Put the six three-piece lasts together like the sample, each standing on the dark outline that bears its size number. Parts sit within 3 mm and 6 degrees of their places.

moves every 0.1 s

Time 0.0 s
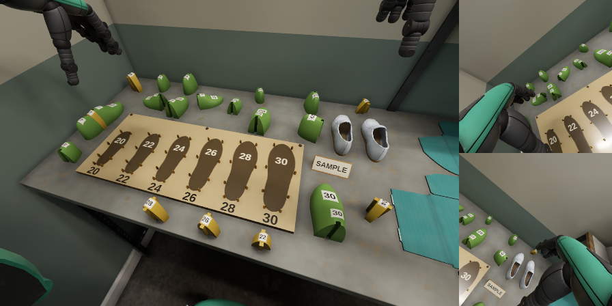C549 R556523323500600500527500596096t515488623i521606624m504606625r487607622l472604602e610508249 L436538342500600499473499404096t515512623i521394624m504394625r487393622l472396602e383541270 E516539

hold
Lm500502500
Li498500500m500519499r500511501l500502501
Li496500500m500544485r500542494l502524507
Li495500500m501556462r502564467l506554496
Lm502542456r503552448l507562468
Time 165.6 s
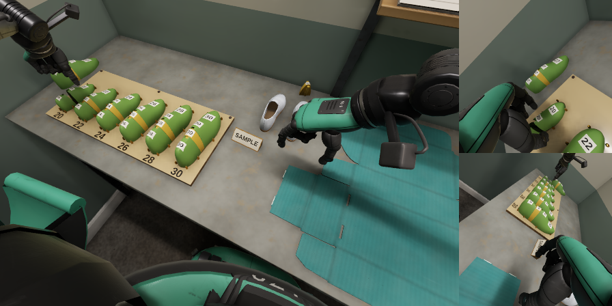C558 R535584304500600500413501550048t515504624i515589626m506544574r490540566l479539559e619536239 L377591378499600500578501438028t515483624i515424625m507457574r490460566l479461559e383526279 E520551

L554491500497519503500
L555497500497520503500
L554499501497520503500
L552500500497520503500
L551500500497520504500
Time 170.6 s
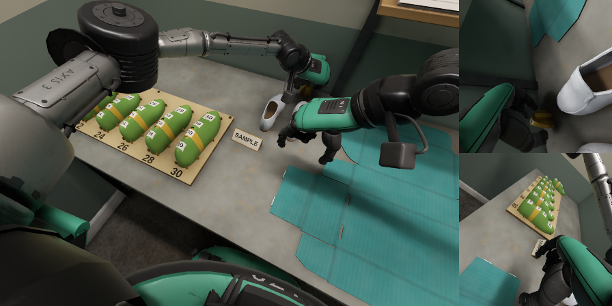C558 R535584304500600500413500550048t515504624i515589626m506544574r490540566l479539559e619536238 L557607375506586550401501510024t515480624i515426625m507457574r490460566l479461559e462536318 E520551

L500507500t500489500i500512500
L500502500t500490500i500511500
Lt501498499i501504499
Lt501491497i502510496m500500497r500499498l500500498
Lt502484495i503516494r500500497
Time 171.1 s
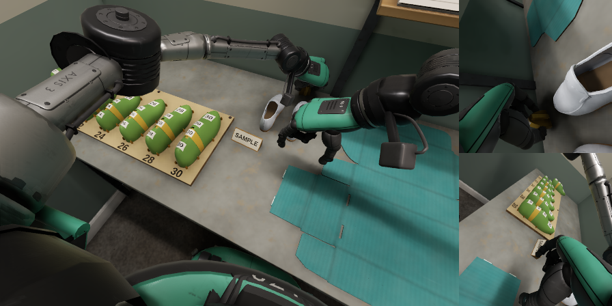C558 R535584304500600500413500550048t515504624i515589626m506544574r490540566l479539559e619536238 L557609375506586550401501510014t515474624i515434625m507456573r490459565l478461558e462537318 E520551

Lt502482495m500500497l501500497
Lt502481495i502517495m500500497r500500497
Lm500500497r500500497l501499498
Lm500500497l501499498
L500496500m500500497r500500497l500500498
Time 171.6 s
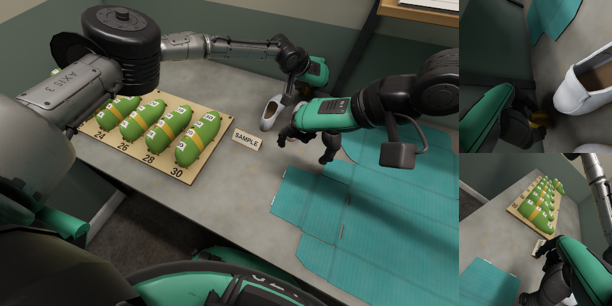C558 R535584304500600500413500550048t515504624i515589626m506544574r490540566l479539559e619536238 L557609375506586550401501510013t515473624i515434625m507456568r490460561l479460555e462537318 E520551

L500489500m500500497l500500498
L500478500e496485503
L500469499500498500500m500500497r499499498l500499498
L494462499500494500500
L486458499500488500500
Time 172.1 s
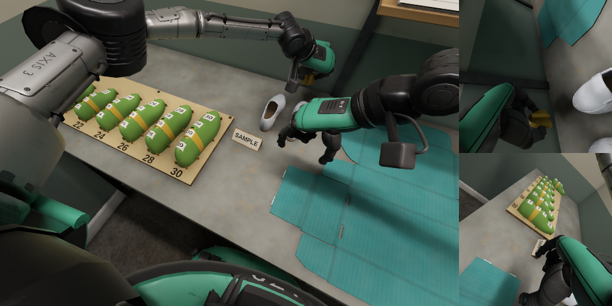C558 R535584304500600500413500550048t515504624i515589626m506544574r490540566l479539559e619536238 L556596375503586551400501505013t515473624i515434625m507456564r490459557l479459552e459529319 E520551

L472461500500484500500m500499498r500499499l500499499
L460471499499481500500
L450484499499480500500e460481499
L447493499500480500500r500499499l500500499e460488497
L447499500500480500500e463495496
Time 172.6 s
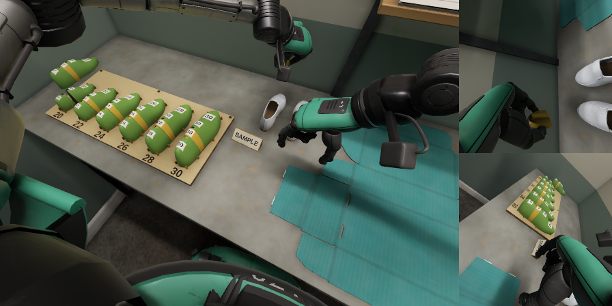C558 R535584304500600500413500550048t515504624i515589626m506544574r490540566l479539559e619536238 L534585375487586549404501473013t515473624i515434625m507455562r490458556l478458551e442517319 E520551

L449500500500479500500e465497494
L449501499499479500500
L451500499499479500500
L451501500499479501500
L452501500500480501500
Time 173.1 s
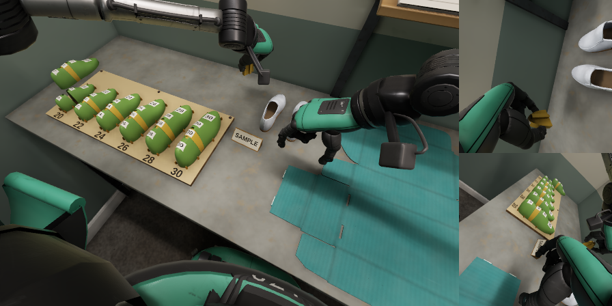C558 R535584304500600500413500550048t515504624i515589626m506544574r490540566l479539559e619536238 L509586375472587541419501441013t515473624i515434625m507455562r490458556l478458551e426517316 E520551

L453500500500480501500e479498492
L454500500500479500500
L454500500500479500500
L453501500499479501500
L454501500499480501500
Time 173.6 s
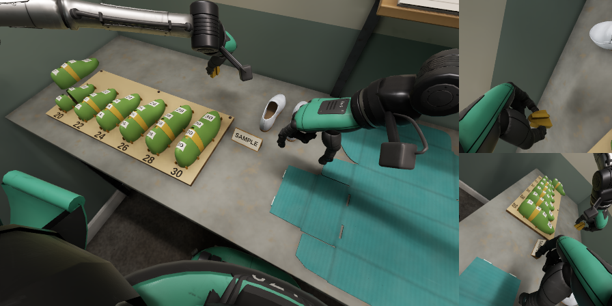C558 R535584304500600500413500550048t515504624i515589626m506544574r490540566l479539559e619536238 L485586374459587529444501417013t515473624i515434625m507455562r490458556l478458551e415518311 E520551

L455501501499480501500
L455501500500480500500e485500491
L455500500500479500500
L455499500500479501500
L455500501499480501500
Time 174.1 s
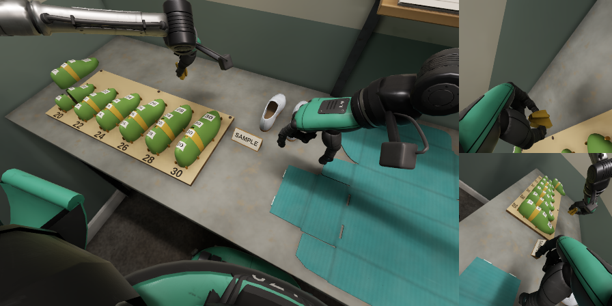C558 R535584304500600500413500550048t515504624i515589626m506544574r490540566l479539559e619536238 L462585374452587513476501403013t515473624i515434625m507455562r490458556l478458551e407519306 E520551

L455500501499480500500
L454500501500480500500
L454499500500480500500e489500491
L454500500500480501500e491498492
L454499501500479500500
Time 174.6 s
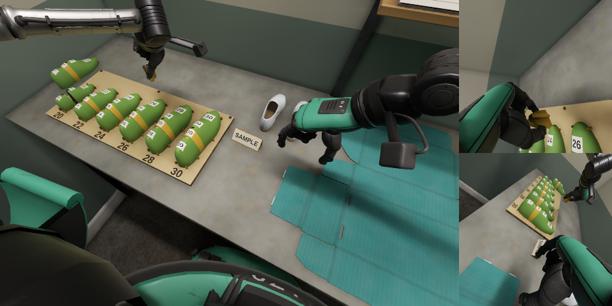C558 R535584304500600500413500550048t515504624i515589626m506544574r490540566l479539559e619536238 L439586374450587496510501401013t515473624i515434625m507455562r490458556l478458551e401520302 E520551

L454500501500479500500
L453500501500480500500
L452500500500480501500
L451500500500480501500
L450499500500480500500
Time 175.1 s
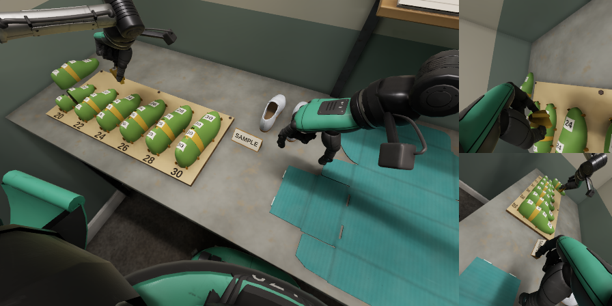C558 R535585305500600500413500550048t515504624i515589626m506544574r490540566l479539559e619536238 L416586373455586479544501410013t515473624i515434625m507455562r490458556l478458551e396522297 E520551

L449499500500480500500
L448500500500480500500
L447500500500480500500e497499497
L445499500500480500500e499498499
L445499500500481500500
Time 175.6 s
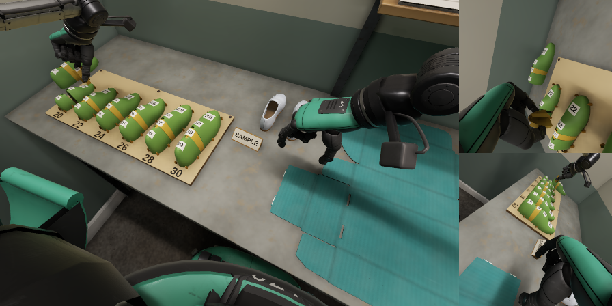C558 R535584304500600500413500550048t515504624i515589626m506544574r490540566l479539559e619536238 L389585373465587464572500431013t515473624i515434625m507455562r490458556l478458551e394522295 E520551

L446501500500481501500
L451505500500483501500
L458510499500486501500
L470514500500490500500
L481516500500492500500
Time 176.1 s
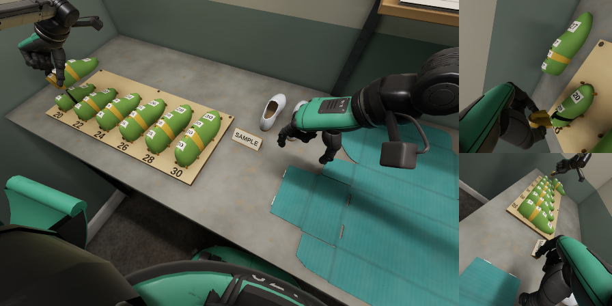C558 R535584304500600500413500550048t515504624i515589626m506544574r490540566l479539559e619536238 L369590372475586456587500451013t515473624i515434625m507455562r490458556l478458551e397524298 E520551

L492513501501495501500
L497507500501498501500
hold
hold
hold
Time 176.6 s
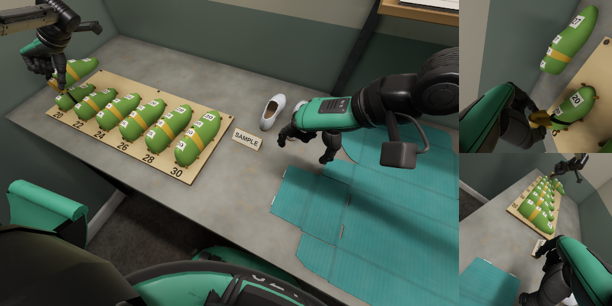C558 R535584304500600500413500550048t515504624i515589626m506544574r490540566l479539559e619536238 L368593373476587456589501454013t515473624i515434625m507455562r490458556l478458551e399525300 E520551

hold
L500499501499500500500
L501500501499501500500
L501500502499502500500
L501500501499502500500
L500500501499501500500
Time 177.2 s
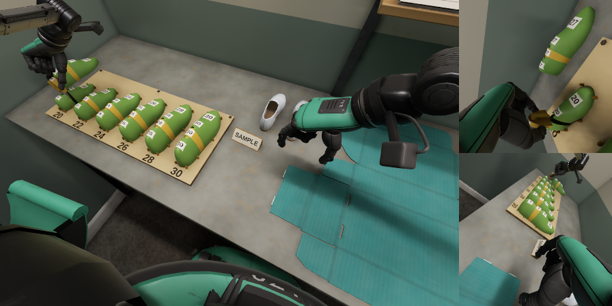C558 R535584304500600500413500550048t515504624i515589626m506544574r490540566l479539559e619536238 L368593373475586455588500452013t515473624i515434625m507455562r490458556l478458551e400526301 E520551

L500501501499501500500
L500503501499501500500
L501504501
L500505500
L500505500
